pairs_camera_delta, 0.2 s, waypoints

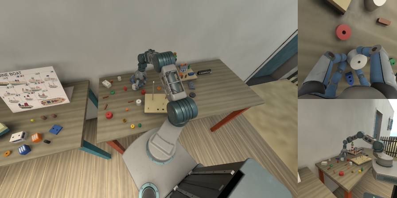R -96 -131 976, -22 66 71, -94 -33 1, 46, tips 0 -16 158, 49 0 158, 0 48 158, -16 0 157. Base. Head -35 54. Camera 754, 0 -58 -81

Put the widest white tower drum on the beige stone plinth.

position x=-1 y=-30 z=-42 rotation rx=-0.1 ry=+0.0 rz=-0.1 grip=-15 thumb thumb_x=+0 thumb_y=+1 thumb_z=+0 index index_x=-10 index_y=+0 index_z=-2 middle middle_x=+0 middle_y=-9 middle_z=-2 ring ring_x=+0 ring_y=+0 ring_z=+0 | base forward=+0 left=+0 turn_left=+0.0
